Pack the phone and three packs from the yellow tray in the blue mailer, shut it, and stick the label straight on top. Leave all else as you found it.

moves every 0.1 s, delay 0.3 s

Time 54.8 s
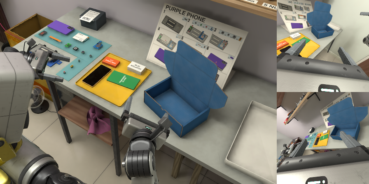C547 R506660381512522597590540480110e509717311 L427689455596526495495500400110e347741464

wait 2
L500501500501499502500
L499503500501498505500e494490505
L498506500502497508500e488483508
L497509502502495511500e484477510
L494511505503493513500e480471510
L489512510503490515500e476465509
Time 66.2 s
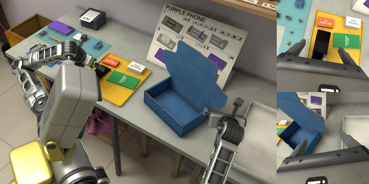C547 R578704410518556581598500479110e535709313 L446724500532582547583500444110e368716486

hold
L500513498500500500473
L499525497500501500500
L500525500
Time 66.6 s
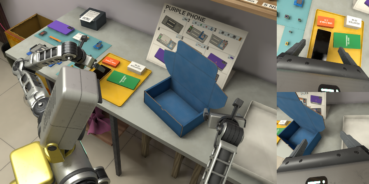C547 R578704410518556581598500479110e535709313 L446724500532582547583500444110e368716486

L502517502
L502509502
hold
hold
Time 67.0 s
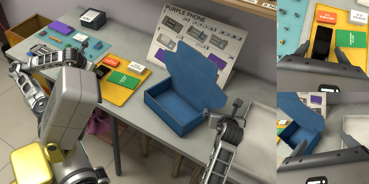C547 R578704410518556581598500479110e535709313 L447733500533582547582500443083e363717482

hold
L503506505
L506513510
L505515508
L502512503
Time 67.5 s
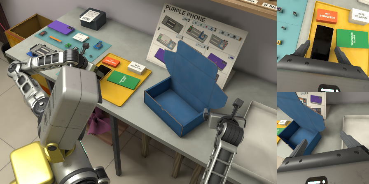C547 R578704410518556581598500479110e535709313 L447734500533582547582500443083e363717482

L501510500
L500508500
L500504500
hold
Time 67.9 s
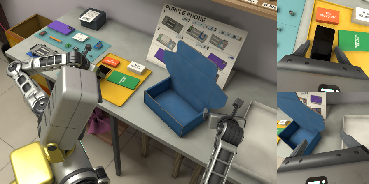C547 R578704410518556581598500479110e535709313 L449740503533582547582500443083e362717482

hold
L500500500500500500492
hold
hold
L500500500500500500492
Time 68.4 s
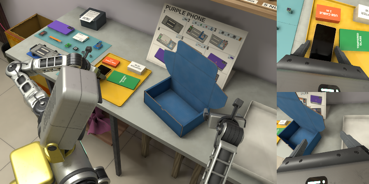C547 R578704410518556581598500479110e535709313 L449742503533582547582500443083e362717481

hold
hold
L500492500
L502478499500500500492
